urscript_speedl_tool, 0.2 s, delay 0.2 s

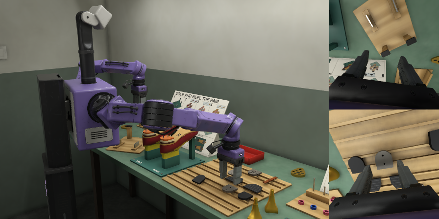R 235 557 1180, 0 100 0, -60 0 80, 58. L -148 411 1786, 0 100 0, -52 0 86, 68. Base. Camera 621, -1 23 97, 100 3 0

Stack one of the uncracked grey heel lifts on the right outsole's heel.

speedl(in_tool([-0.001, 0.000, 0.078, 0.00, 0.00, 0.00]), a=5) # right
rq_move(98) # right
speedl(in_tool([0.000, 0.000, 0.000, 0.00, 0.00, 0.00]), a=5) # left
rq_move(71) # left
set_base([0.000, 0.000, 0.00])
